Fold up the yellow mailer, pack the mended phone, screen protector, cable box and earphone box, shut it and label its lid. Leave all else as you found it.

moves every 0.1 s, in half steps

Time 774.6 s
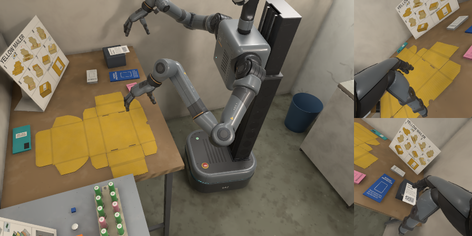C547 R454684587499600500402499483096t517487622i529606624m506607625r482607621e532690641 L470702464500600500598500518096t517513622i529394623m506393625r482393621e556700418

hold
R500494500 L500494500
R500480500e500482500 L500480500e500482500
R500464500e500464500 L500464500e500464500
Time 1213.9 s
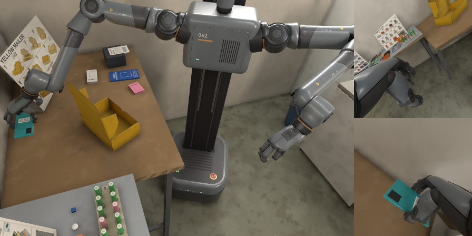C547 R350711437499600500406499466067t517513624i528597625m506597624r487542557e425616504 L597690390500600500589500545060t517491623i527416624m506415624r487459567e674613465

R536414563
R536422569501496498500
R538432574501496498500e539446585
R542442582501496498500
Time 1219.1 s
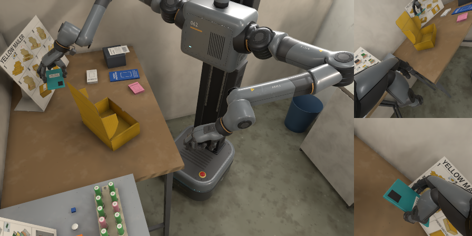C547 R372689489500600500408500462067t517513624i528597625m506597624r486542556e438611573 L531690396500600500600500493060t517491623i527416624m506415624r487459567e637617421

R510498434497492501500 B496500478
R510496438499490502500e481510464 B497500478
R510496440499490502500e481508462 L504500501 B497500479
R510498440500492500500 L503500499500498500500 B497500480
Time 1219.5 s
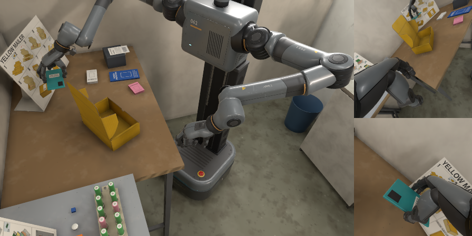C547 R372689488499600500408499462067t517513624i528597625m506597624r486543556e438614574 L524690399500600500599500487060t517491623i527416624m506415624r487459567e631616418

R509500442500492500500 L503500499 B497500481
R509498444500492500500 L504500499 B497500481
R510498446498492499500 L504500499 B498500482
R509498450499492502500 L504498499 B498500484
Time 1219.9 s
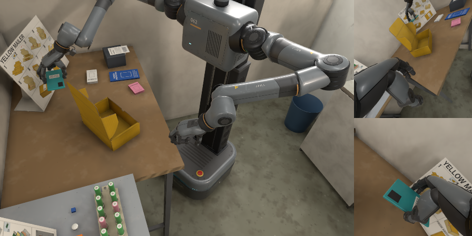C547 R372689488500600500408500461067t517513624i528597625m506597624r486543556e438617575 L519690401500600500598500483060t517491623i527416624m506415624r487459567e626616415

R508498452499494502500 L505500497500498500500 B498500485
R510498453500494500500 L507500498 B498500486
R508496456500494500500 B498500487
R507498460500494500500 L504500499 B498500488
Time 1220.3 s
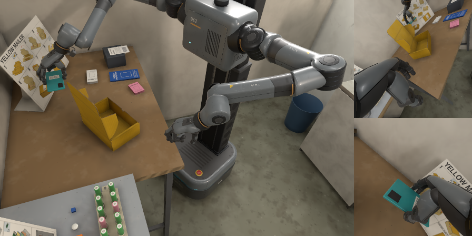C547 R373689486500600500408500461067t517513624i528597625m506597624r486543556e438619574 L515690404500600500598500479060t517491623i527416624m506415624r487459567e622615414

R506498464500494500500 L504500499 B498500489
R507498468 L504500499500498500500 B498500490
R506498470499496502500 L504498499 B499500492
R505498472499496502500 L507500498 B499500493
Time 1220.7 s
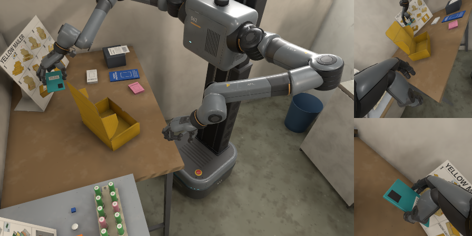C547 R373689485499600500408500460067t517513624i528597625m506597624r486543556e438621574 L513690405500600500597500477060t517491623i527416624m506415624r487459567e620615413

R504498476500496500500 L506500496 B499500494
R505500480 L505500497500498500500 B499500495
R505498485498498499500 L507498498
R505498487e498494489 L507500498 B500500499
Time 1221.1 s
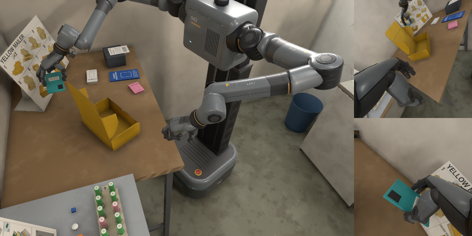C547 R373689483500600500408500460067t517513624i528597625m506597624r486543556e438622573 L513690405500600500597500477060t517491623i527416624m506415624r487459567e619614413

R504498489500498500500 L507500498
R503498492 L505500497500498500500
R501498496
L502500501
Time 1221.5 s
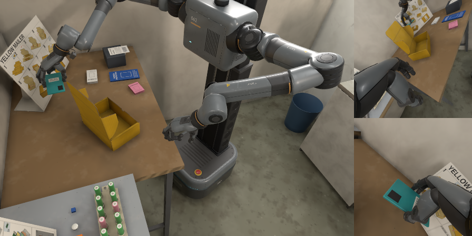C547 R374689482500600500409500459067t517513624i528597625m506597624r486543556e438621571 L513690405500600500597500477060t517491623i527416624m506415624r487459567e620613413

hold
hold
R544510521500496500500
R589522543500492500500
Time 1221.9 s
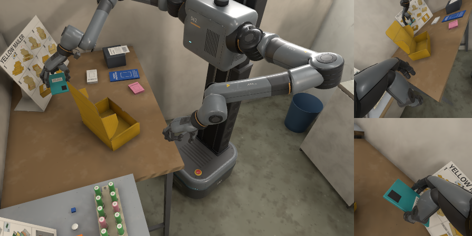C547 R377690483500600500409500458067t517513624i528597625m506597624r486543556e438621574 L514690405501600500597499478060t517491623i527416624m506415624r487459567e620613413

R607526553500490500500
R607524553500488500500
R606528549500486500500
R607528539500486500500
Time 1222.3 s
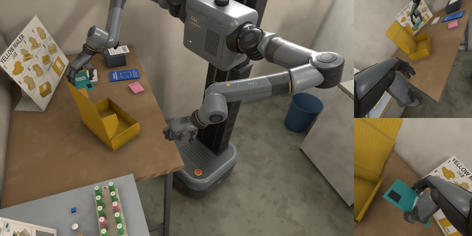C547 R403697495498600500414498449067t517513624i528597625m506597624r486543556e445618590 L514690405500600500597500477060t517491623i527416624m506415624r487459567e620613413

R607522507501486498500
R605516472501486498500e494506492
R591510436498486499500e476516460
R576502412500486500500e464530437
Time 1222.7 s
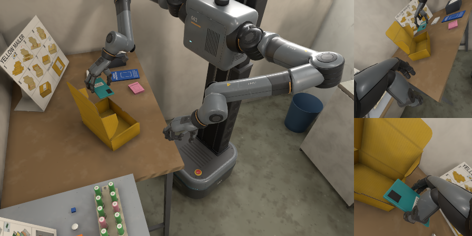C547 R422700489498600499419498442067t517513624i528597625m506597624r486543556e445619589 L514690405500600500597500477060t517491623i527416624m506415624r487459567e620613413

R569500403501486498500e463536422
R567500402501486498500e468538415
R564504404500486500500e472536408
R556514405497486501500e480538404
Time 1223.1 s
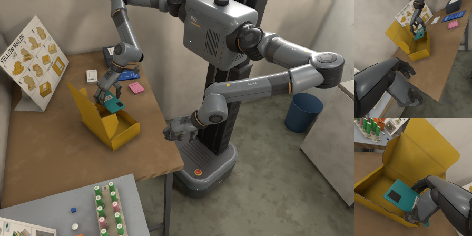C547 R438701465499600499426499432067t517513624i528597625m506597624r486543556e437628571 L514690405500600500597500478060t517491623i527416624m506415624r487459567e620613413

R525542415497488501500
R492572436498490499500
R482598464498494499500
R487608487e509560473
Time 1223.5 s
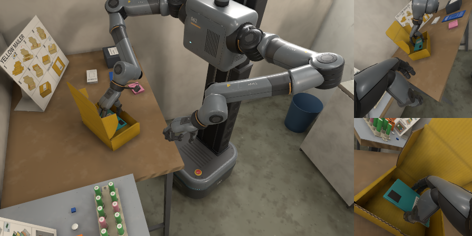C547 R437718453499600499431499428067t517513624i528597625m506597624r486543556e436639556 L514690405500600500597500478060t517491623i527416624m506415624r487459567e620613413

R496590501e510548484
R499560504t501510499i500496501m499494500
R499532502t500503500i500499500m500498500
Rt500499500i500501500m500501500
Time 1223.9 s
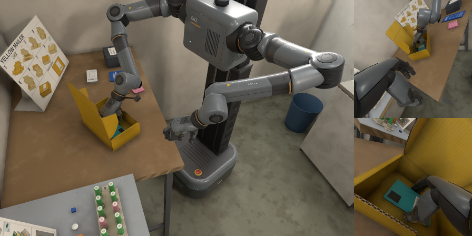C547 R437729452499600498431498428068t516512624i528597625m506597624r486543556e438646554 L514690405500600500597500477060t517491623i527416624m506415624r487459567e620613413

Rt501499500m500501500
Rt501498500i500502500m500502500
Rt501497500i500502500m500502500
Rt501491500i501505499m500505500r500499502
R501506504t501483500m500504500r500499505
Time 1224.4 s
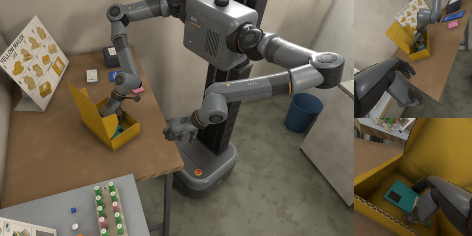C547 R437729452499600498431498428074t516511623i529601625m506601624r486542556e438646554 L514690405500600500597500477060t517491623i527416624m506415624r487459567e620613413

Rt501480499i500501500m500501500r500497506
Rt501483498i500498500m500498500r500498506
Rt501490498i500497500m500496500r500499505
Rt500501500i500495500m500494500r500500504
